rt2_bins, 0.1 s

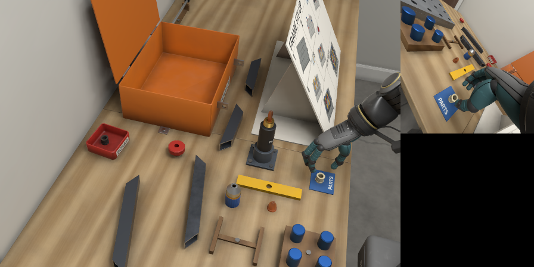R 280 -209 915, 1 1 -100, 94 33 1, 34, tips 13 16 104, 20 63 105, 6 63 105. Base. Camera 388 436 1608, 17 -68 -71, -96 -27 3

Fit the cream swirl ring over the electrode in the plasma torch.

0 128 128 128 128 128 128 148 128 128 128 128 128 128 128 128 128 128 128 128
